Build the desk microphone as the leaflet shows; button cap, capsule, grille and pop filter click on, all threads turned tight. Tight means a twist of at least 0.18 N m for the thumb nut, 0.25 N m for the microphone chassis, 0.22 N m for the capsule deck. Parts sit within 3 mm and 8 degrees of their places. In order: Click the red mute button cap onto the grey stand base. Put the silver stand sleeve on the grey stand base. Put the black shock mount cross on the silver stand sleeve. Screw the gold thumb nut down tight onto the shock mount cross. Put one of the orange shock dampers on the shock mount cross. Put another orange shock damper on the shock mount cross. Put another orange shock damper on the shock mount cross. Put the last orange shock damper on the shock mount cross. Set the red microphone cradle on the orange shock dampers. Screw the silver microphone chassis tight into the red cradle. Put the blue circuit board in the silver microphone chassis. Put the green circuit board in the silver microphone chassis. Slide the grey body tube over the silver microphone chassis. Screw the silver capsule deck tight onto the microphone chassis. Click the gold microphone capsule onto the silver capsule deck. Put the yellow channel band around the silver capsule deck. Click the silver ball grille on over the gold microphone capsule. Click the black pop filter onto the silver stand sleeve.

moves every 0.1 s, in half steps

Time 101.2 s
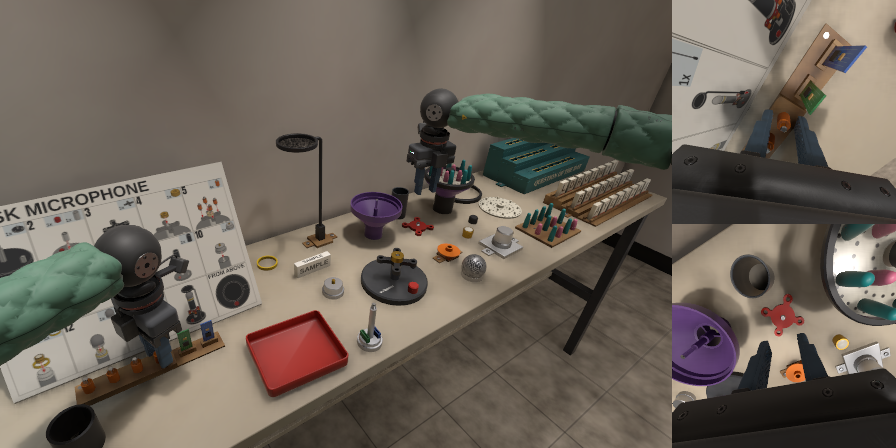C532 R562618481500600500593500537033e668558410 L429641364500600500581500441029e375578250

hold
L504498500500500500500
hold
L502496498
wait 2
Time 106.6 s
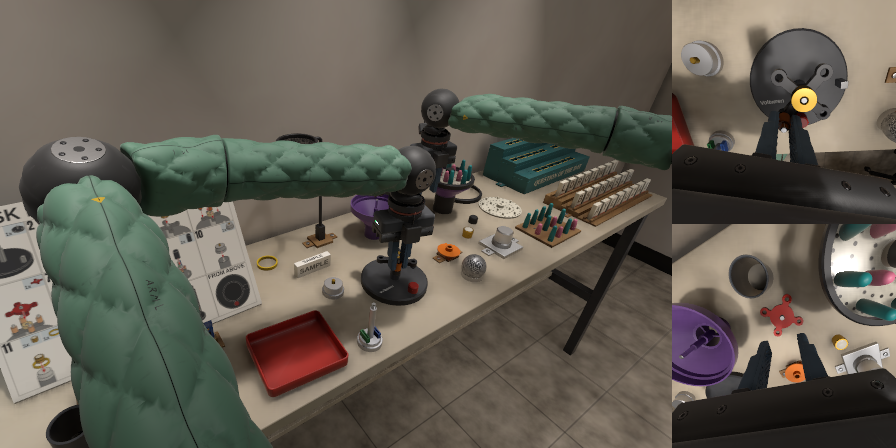C532 R563618482500600500593500537033e668558409 L537627415501600499595500530014e430552350

L498500498500500500510
hold
hold
hold
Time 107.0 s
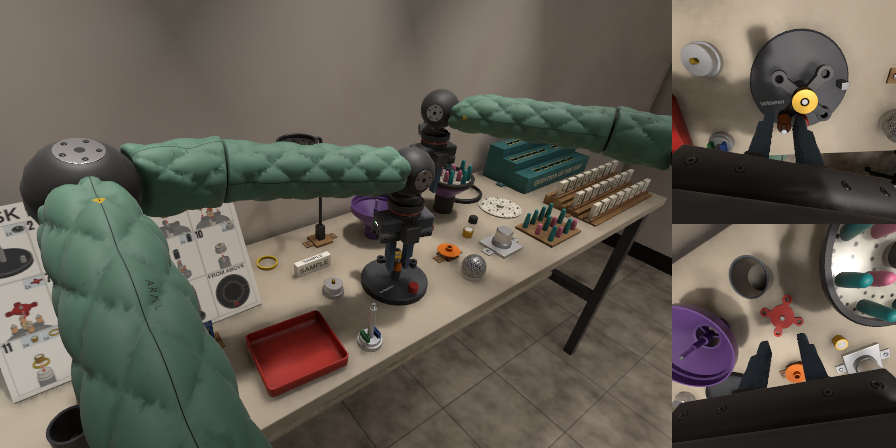C532 R563618482500600500593500537033e668558410 L536628415501600499595500530024e430552350

L500488496
L500478496
L496460496500498500500e504486498
L490440495500496500500e500478492
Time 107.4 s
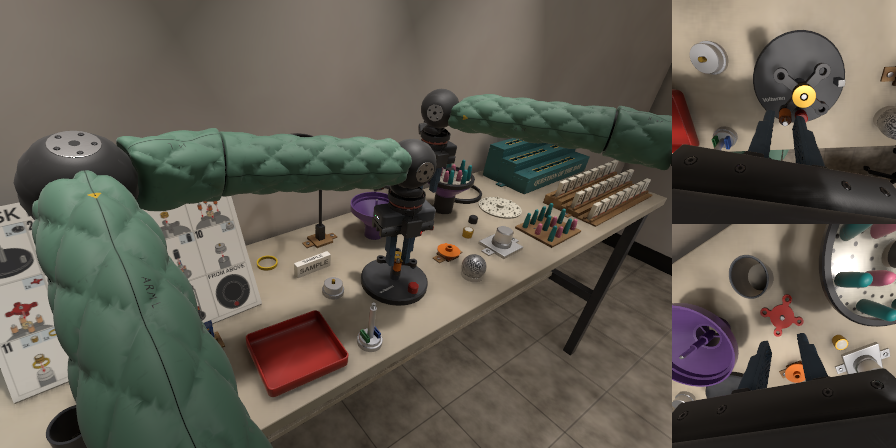C532 R563618482500600500593500537033e668558409 L536622415500600499595500531024e430550349

L467436484500488500505e478478475
L432460466500476500500e449488453
L399482450500464500500e424498431
L380494441500456500500e411506415
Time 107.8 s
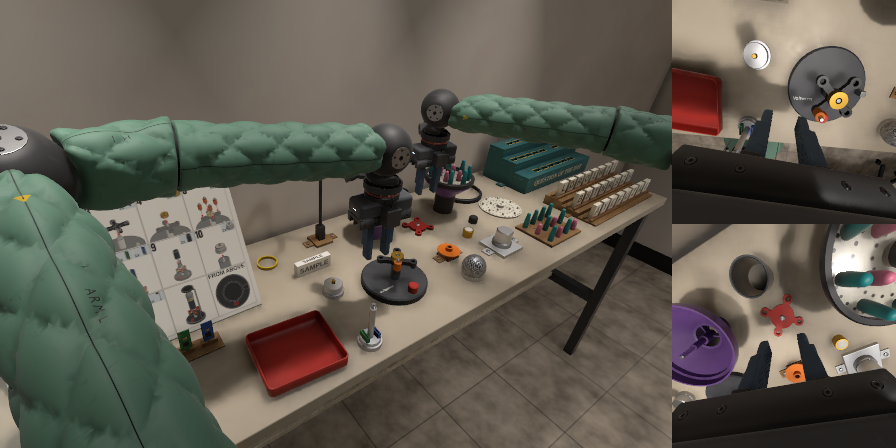C532 R563618482500600500593500537033e668558410 L520615407501600499587500549029e420545338

L374496438500452500500e410508405
L376498437500452500500e416510401
L374498438500452502500e420516397
L370496438500452502500e423520390
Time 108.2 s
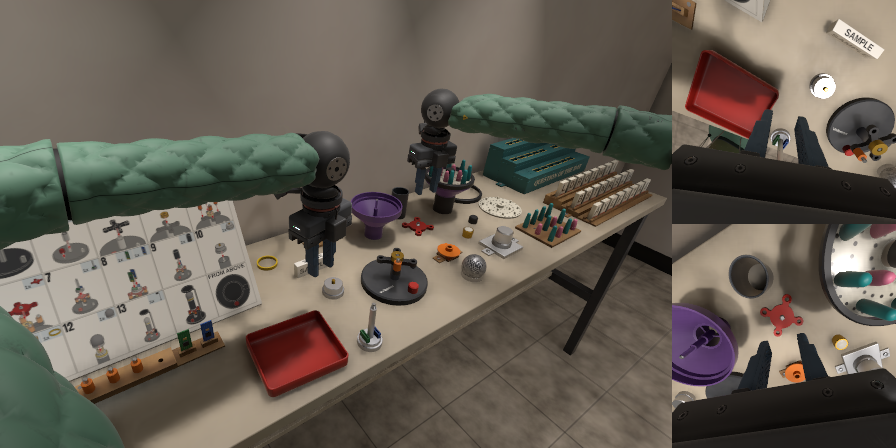C532 R563618482500600500593500537033e668558409 L493615394500600500564499577029e400546314

L372498438498452500500e429526388
L374498438498454500500e437528388
L372498438500454502500e443534385
L376496439500454502500e451534387
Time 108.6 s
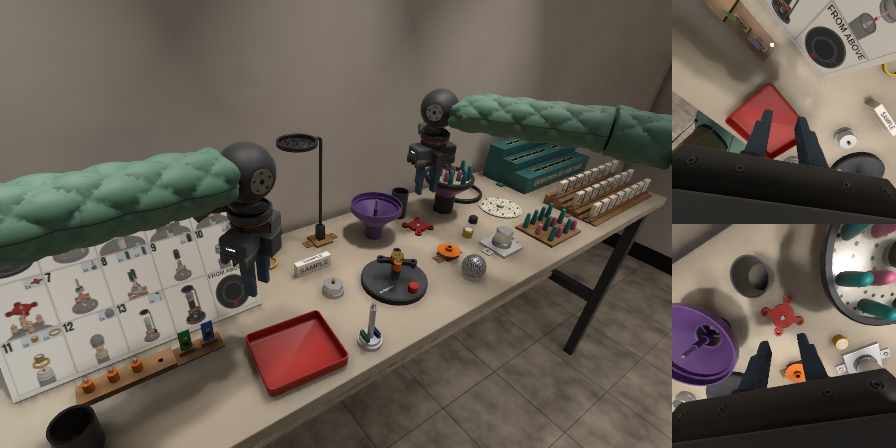C532 R562618481500600500593500537033e668558410 L466615381501600501535499594029e386551288

L372496438500452500500e459536382
L372498438498452500500e465540384
L376504439498452502500e471548394
L374512440498452502500e478550395
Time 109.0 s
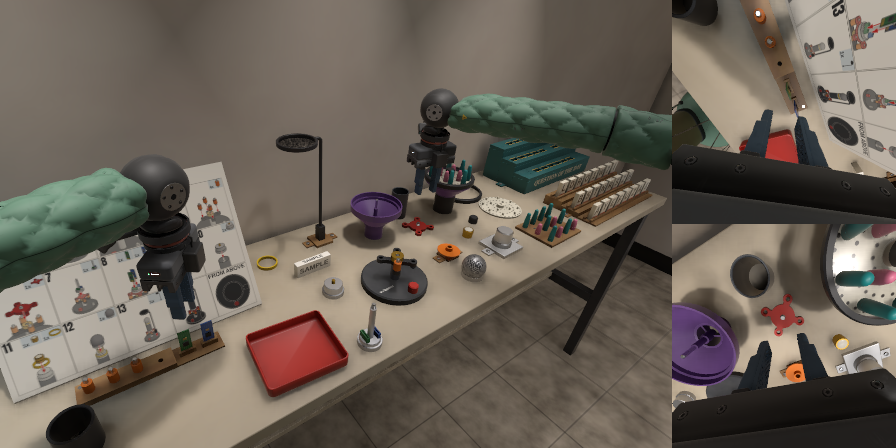C532 R562618481500600500593500537033e668558410 L442616369501600500503500600029e378560260

L388532445500458502500e484550409
L409560455500464502500e490550430
L440568470500476502500e496536462
L471552486e497522488
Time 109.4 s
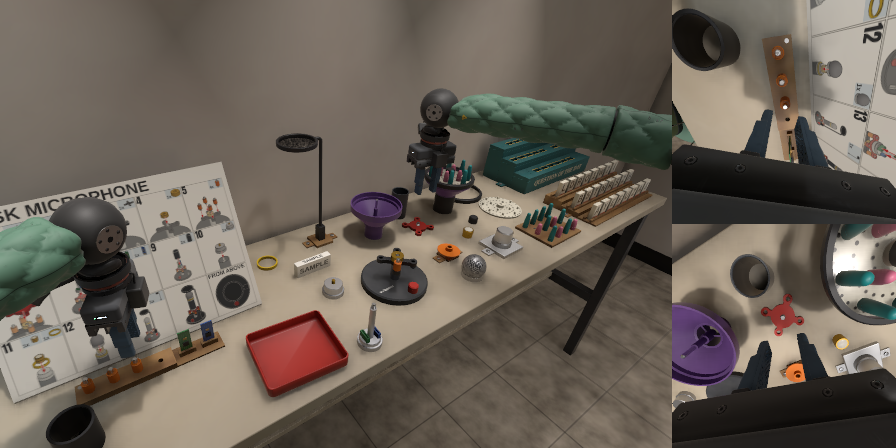C532 R562618481500600500593500537033e668558410 L421628359501600500476500597029e376571241

L494526494500498502500
L502510498
hold
hold
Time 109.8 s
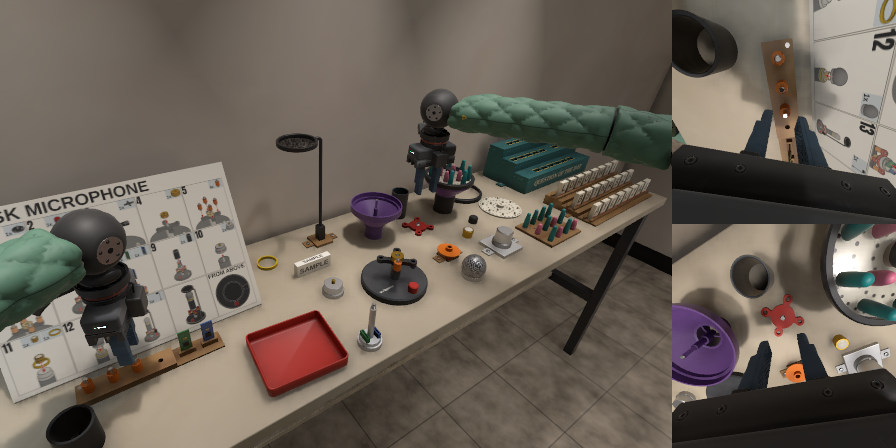C532 R562618481500600500593500537033e668558410 L421631359500600500476500597029e375572240

hold
hold
L504496500
L508496502
hold
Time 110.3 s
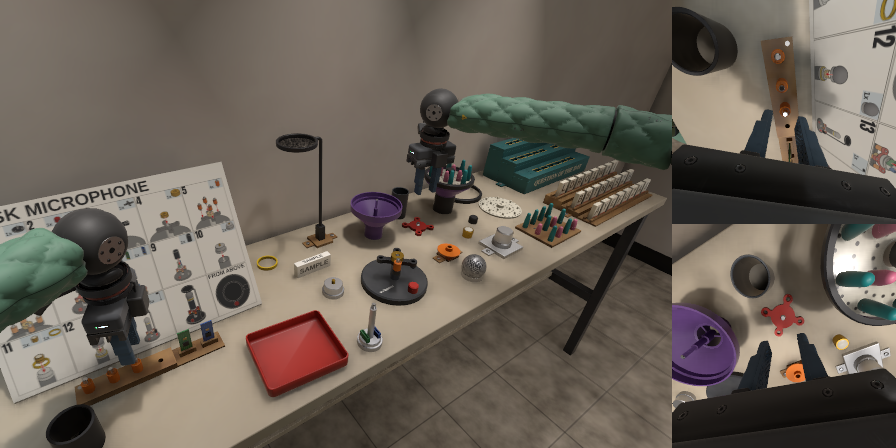C532 R562618481500600500593500537033e668558410 L422631359500600500476500597029e375572241

hold
hold
L502500500
L502508502
L502524502
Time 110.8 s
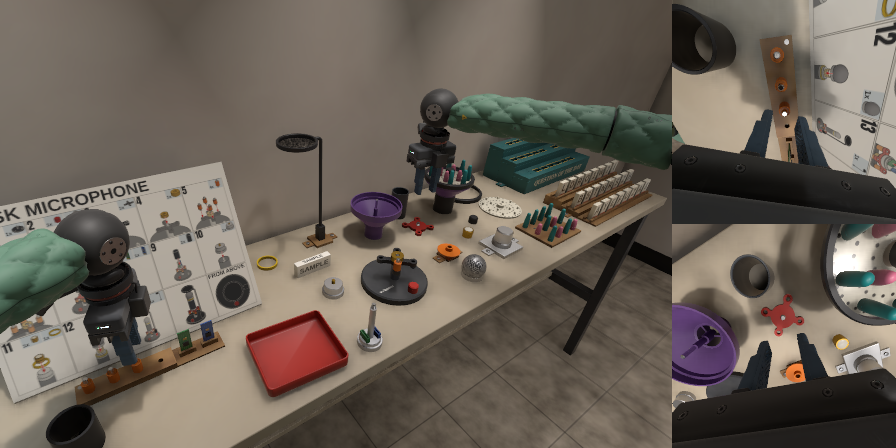C532 R562618481500600500593500537033e668558410 L422631359500600500476500597029e375572241

L502536500
L502536498
L502528498500498500500
L502514498
